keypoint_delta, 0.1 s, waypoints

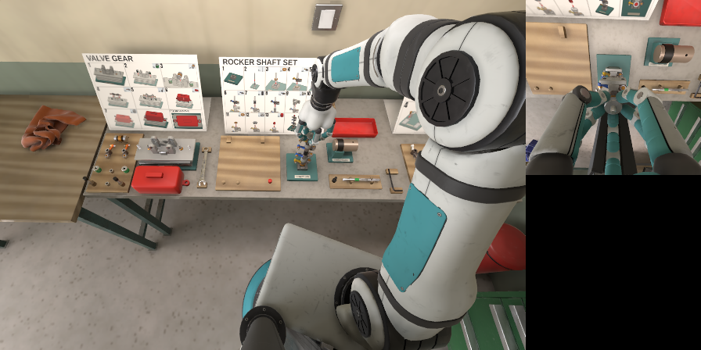R 156 661 462, 0 100 0, 60 0 -80, 24, tips 0 -21 147, 20 -6 147, 11 16 147, -12 15 147, -19 -7 147. Base. Camera 1705, 0 90 44, 100 0 0

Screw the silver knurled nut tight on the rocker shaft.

R500500500474500470525500530t500497500i504498500m503503500r497504500l495499500 B500500500
